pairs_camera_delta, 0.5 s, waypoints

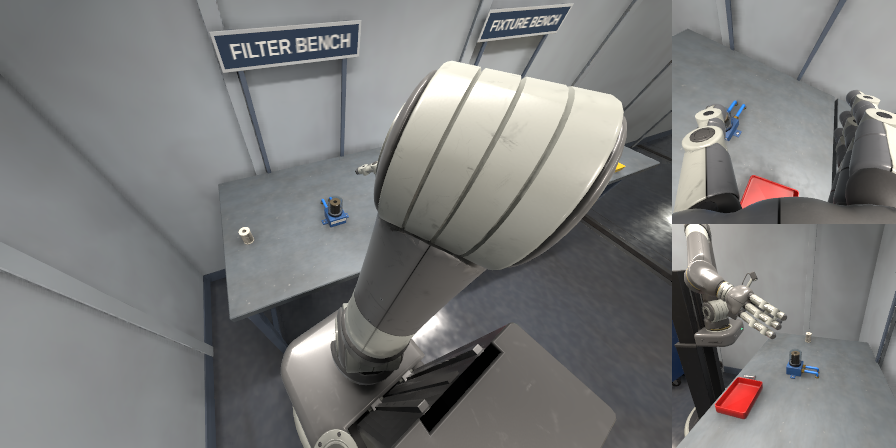R 152 -223 719, -41 -28 87, 78 -60 17, 152, tips 0 -92 176, 30 90 178, 0 90 178, -30 90 178. Camera 1569, 0 -63 -77

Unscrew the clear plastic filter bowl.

position x=-4 y=+16 z=+75 rotation rx=-10.0 ry=+13.1 rz=-15.2
